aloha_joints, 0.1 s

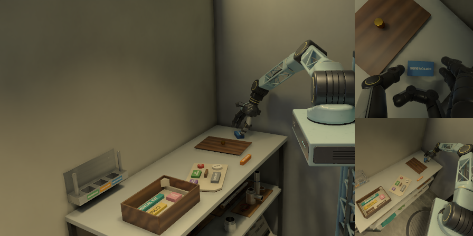R joints 95 82 40 57 -19 50 2, 363 -819 53, 41 9 -91, 24 -97 2, 89, tips 0 -35 176, 30 76 178, 0 77 178, -30 -25 119. Torso joints 679. Camera 395 1313 838, 16 -94 -31, -99 -14 -6
[1.657, 1.425, 0.696, 0.997, -0.340, 0.866, 0.042, 0.58, 0.000, -0.035, 0.176, 0.030, 0.076, 0.178, 0.000, 0.077, 0.178, -0.030, -0.025, 0.119, 0.679]

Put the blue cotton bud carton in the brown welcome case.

[1.651, 1.440, 0.685, 0.994, -0.342, 0.842, 0.046, 0.58, 0.000, -0.035, 0.176, 0.030, 0.076, 0.178, 0.000, 0.076, 0.178, -0.030, -0.025, 0.120, 0.679]
